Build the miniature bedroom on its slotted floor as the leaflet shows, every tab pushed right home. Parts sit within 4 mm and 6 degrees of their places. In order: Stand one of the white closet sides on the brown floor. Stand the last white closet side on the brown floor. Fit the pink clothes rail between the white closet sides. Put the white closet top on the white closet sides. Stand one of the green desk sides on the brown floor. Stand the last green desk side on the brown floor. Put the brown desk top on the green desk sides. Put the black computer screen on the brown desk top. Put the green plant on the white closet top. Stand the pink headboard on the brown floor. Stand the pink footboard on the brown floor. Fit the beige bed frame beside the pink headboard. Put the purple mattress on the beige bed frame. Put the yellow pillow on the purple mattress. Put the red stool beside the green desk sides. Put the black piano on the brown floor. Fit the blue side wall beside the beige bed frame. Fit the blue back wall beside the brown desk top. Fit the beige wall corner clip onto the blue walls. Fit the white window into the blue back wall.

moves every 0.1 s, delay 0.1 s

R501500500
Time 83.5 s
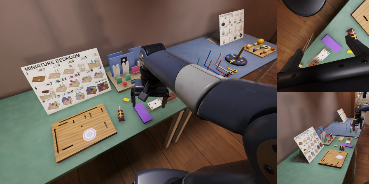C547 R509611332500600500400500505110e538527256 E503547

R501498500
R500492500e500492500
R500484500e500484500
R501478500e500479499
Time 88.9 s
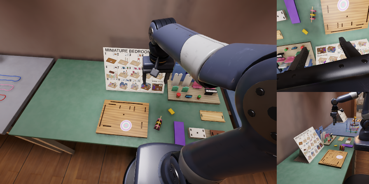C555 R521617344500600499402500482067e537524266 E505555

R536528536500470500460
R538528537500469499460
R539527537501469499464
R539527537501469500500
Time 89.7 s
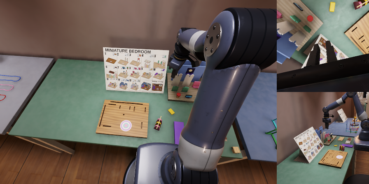C555 R552640375500600500451500413018e544537302 E505555

R535526538501472500500
R531523536500477500500
R526520532500482499500
R517515524501488499500
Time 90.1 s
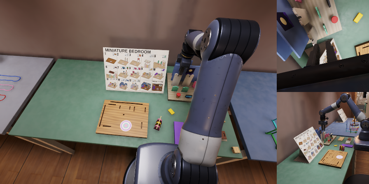C555 R565651390500600499484499401018e551549318 E505555

R510511515501494500500
R504505507501498500500
hold
hold
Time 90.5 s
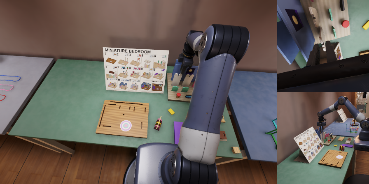C555 R568654394500600500490500401018e553553321 E505555

hold
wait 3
R500498498
hold
hold
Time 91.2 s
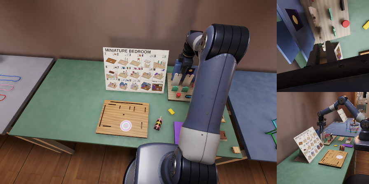C555 R568654394500600500490500401018e553553321 E505555

hold
R498504500
R496508502
R495510502
R495511502
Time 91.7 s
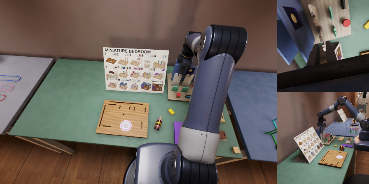C555 R567657395500600500490500401018e552555323 E505555

R497514500
R499516500
R501516499
R500516499
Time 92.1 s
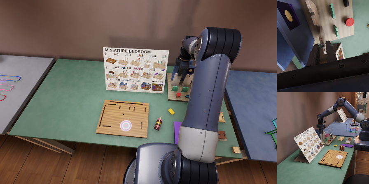C555 R566664396500600500490500401018e552558325 E505555

R500513499
R500509499
R501504499
hold
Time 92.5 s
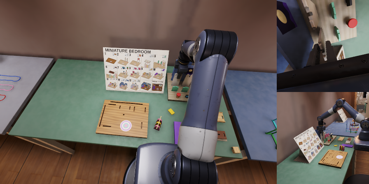C555 R566668396500600500490500401018e553560327 E505555

hold
R500499499
R500499499500500500483
hold
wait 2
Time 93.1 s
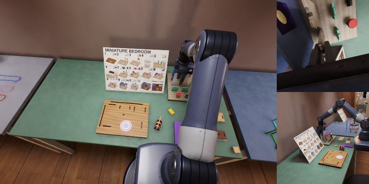C555 R566668396500600500490500401006e553560327 E505555

R500498499
R500494499
R500488499
R500484499
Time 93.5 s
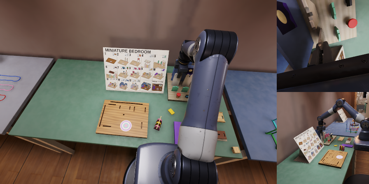C555 R566667395500600500490500401006e553559326 E505555

R500483499
R500489499
hold
hold
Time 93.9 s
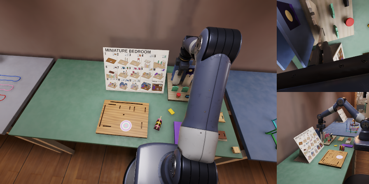C555 R566661396500600500490500401006e552557325 E505555

R501494498
R500486498
R498474497500502500500
R495463495500504500500
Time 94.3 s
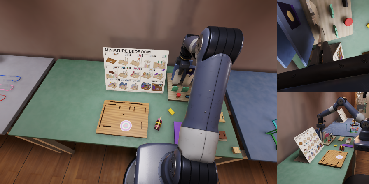C555 R566657395500600500489500401006e552554322 E505555

R489459489500509500500
R481463483500514500500
R473471477500520500500
R466481472500526500500
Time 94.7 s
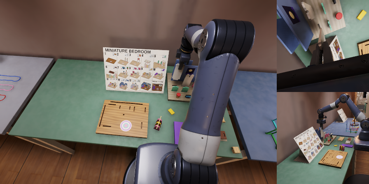C555 R557640389500600500468500405006e547544312 E505555

R461492467500531500500
R459501465499533501500
R459509465499535501500
R460514465500535501500
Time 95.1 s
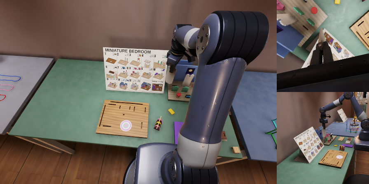C555 R542639376500600500432500427006e539536302 E505555

R459519464500535500500
R460522464500534501500
R462526464500533501500
R465528464500532501500
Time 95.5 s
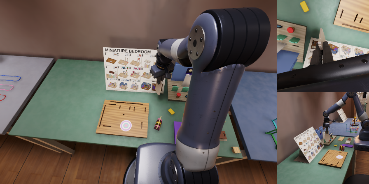C555 R524648361500600500404500471006e532534297 E505555

R470528466500527501500
R477525470500520501500
R485519478500513501500
R492514486499507501500
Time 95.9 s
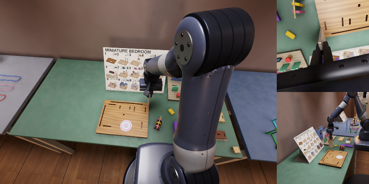C555 R511661347500600500400500508006e527534297 E505555

R497508493
hold
R501499499
hold
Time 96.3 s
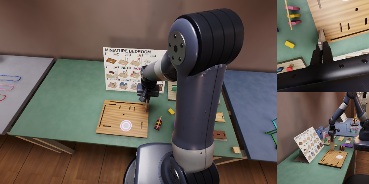C555 R510663345499600499401499510006e526535298 E505555

hold
hold
R501500500
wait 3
R500500500
R499501501
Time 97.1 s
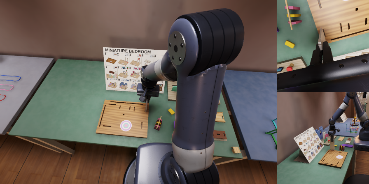C555 R510663345499600499401499510006e526535298 E505555

R499503501
R500504500
R500504499
R500505499
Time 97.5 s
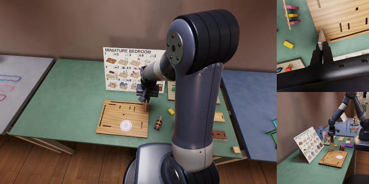C555 R510665345499600499401499510006e525536299 E505555

R501506500
R501507500
R501506499
R501505499
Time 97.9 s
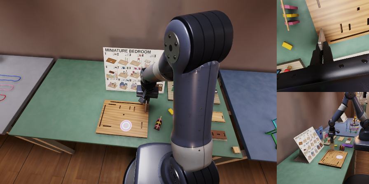C555 R510668345499600499401499510006e525538302 E505555

hold
hold
R501501500500500500511
R501500500
hold
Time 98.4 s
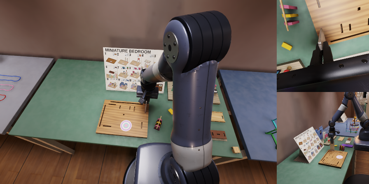C555 R510668346499600499401499510012e525538302 E505555

R500498499
R500496499
R501494499
R501490500
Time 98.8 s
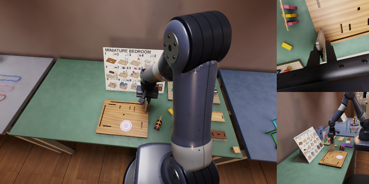C555 R510667345499600499401499510017e525537301 E505555

R501484500
R501477499
R502472500500499500500
R507475505500493500500
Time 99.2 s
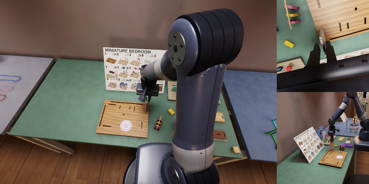C555 R510659346499600499400499510017e527533294 E505555

R513480511500486499500
R521484517500477499500
R529486520500470500500
R537489523501466500500
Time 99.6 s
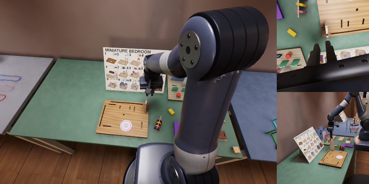C555 R517651351500600499401500483017e532532293 E505555

R541492524501465500500
R546495526500465500500
R549498528500466499500
R552500529501468499500
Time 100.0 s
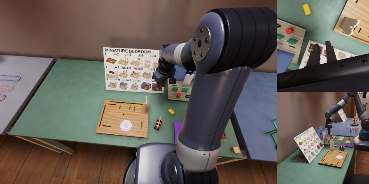C555 R535648363499600500423499436017e539535299 E505555

R553501530501470500500
R552503530500474500500
R553505531500476499500
R551507531501479499500
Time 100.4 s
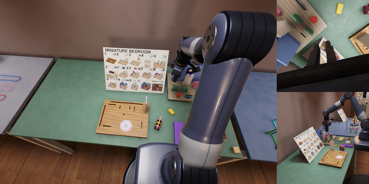C555 R558649376499600500457499410017e549542309 E505555

R550509531501482500500
R544510529500485500500
R537510525500488499500
R525510518501491499500
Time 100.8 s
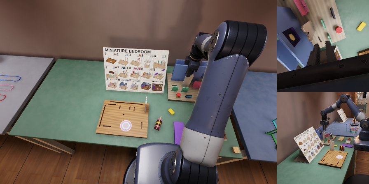C555 R579653389499600499481499402017e559553319 E505555

R514509511501493500500
R506505505
R502501501
hold
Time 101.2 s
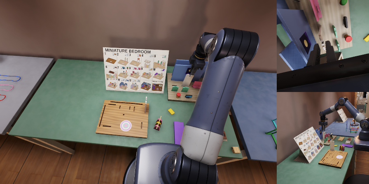C555 R585656393499600500490500401017e561557322 E505555

hold
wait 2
R499499499
hold
R499499499
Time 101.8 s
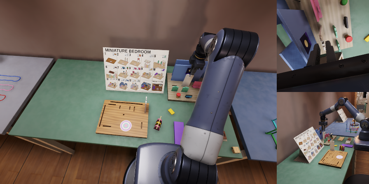C555 R584656393499600500490500401017e561557322 E505555

hold
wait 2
R500509499
R500518499
R500521499
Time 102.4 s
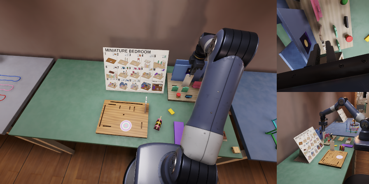C555 R584659393499600500489500401017e562559324 E505555

R500519500
R500516500500499499500
R500512500
R500506499
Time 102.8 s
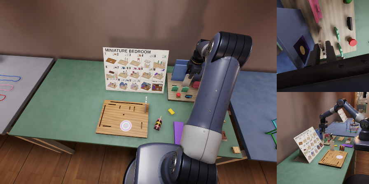C555 R584668394500600500490500400017e562562326 E505555

hold
hold
hold
R500499499500500500483
hold
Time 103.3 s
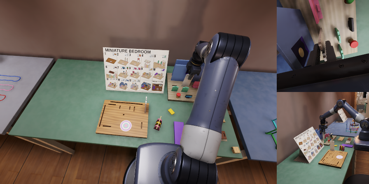C555 R584668394500600500490500400012e562562326 E505555

hold
hold
R500498499
R500494499
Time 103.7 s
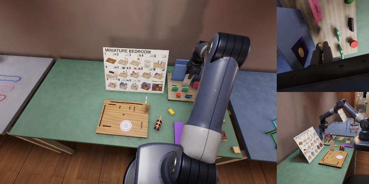C555 R584668394500600500490500400006e562562326 E505555

R500489499
R500484499
R500483499
R500488499
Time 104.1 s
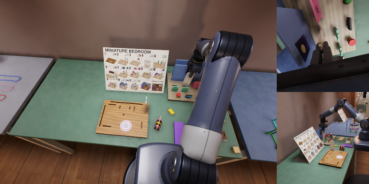C555 R584662394500600500490500400006e562560324 E505555

hold
hold
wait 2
R497488497501502500500
R492474495501505500500
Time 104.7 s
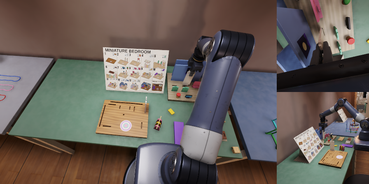C555 R584661394500600500490500401006e561558323 E505555

R480461492500510500500
R469456490499515500500
R461455487500519500500
R456458483500522501500
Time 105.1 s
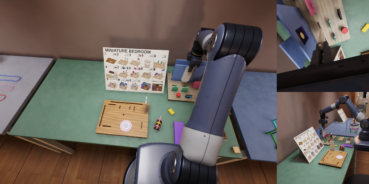C555 R574644390500600500472500404006e553547314 E505555

R452463480499523501500
R450468479499524500500
R449472477500525500500
R447475474500526501500
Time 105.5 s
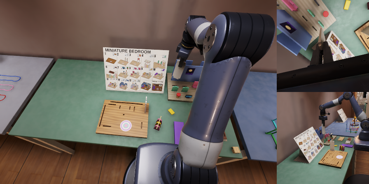C555 R553629382500600500440500420006e543536302 E505555

R447480472500527501500
R447485470499527501500
R446491468499527501500
R446497467500527501500
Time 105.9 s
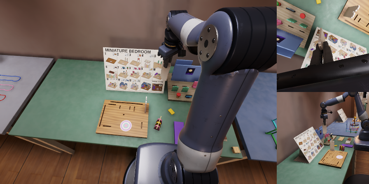C555 R529621370500600500413500450006e535530290 E505555

R447505466500526501500
R450514466500525501500
R455525469499523501500
R460534472499520501500
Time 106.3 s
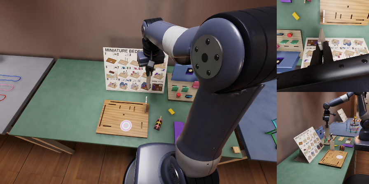C555 R506624356500600500401500487006e530528283 E505555

R467546478500516501500
R476553485500511501500
R485555492500507501500
R492551497
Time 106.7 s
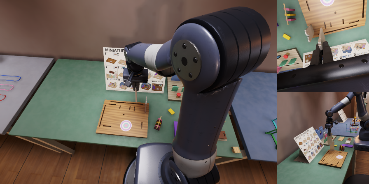C555 R493645348500600499400500508006e522533291 E505555

R496539500500501501500
R499527500
R501517500
R502511499
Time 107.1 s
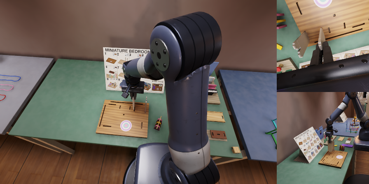C555 R491661347499600499401499510006e517538299 E505555

hold
R501501500
hold
hold
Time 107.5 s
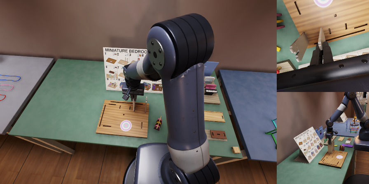C555 R491663347499600499401499510006e517538300 E505555

hold
hold
hold
R502499499
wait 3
R501502499
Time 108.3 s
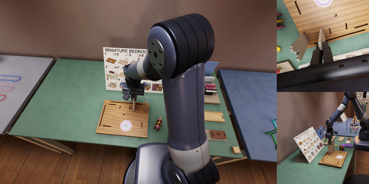C555 R492663347499600499401499510006e517538300 E505555

R502505499
R501506499
R501505499
R501506499
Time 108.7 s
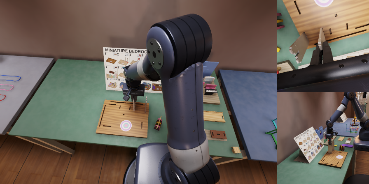C555 R492665347499600499401499510006e516539301 E505555

R501507500
R501506500
R501505500
R501503499
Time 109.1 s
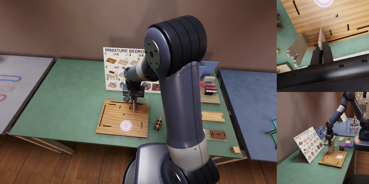C555 R492668347499600499401499510006e516541303 E505555

hold
hold
hold
R501501500500500500510
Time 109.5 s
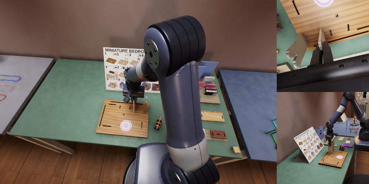C555 R492668347499600500401499510006e515541303 E505555

R501500500500500500508
hold
R501498499
R501496499
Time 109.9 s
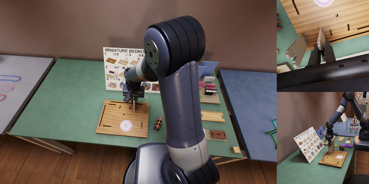C555 R492668347499600499401499510014e515541303 E505555

R501494499
R501488499
R501481499
R501475499
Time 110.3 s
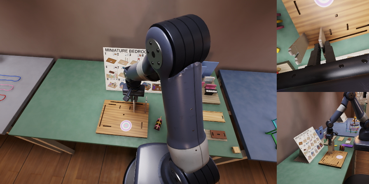C555 R492663347499600499401499510014e517538300 E505555

R501474500
R501483500
hold
hold
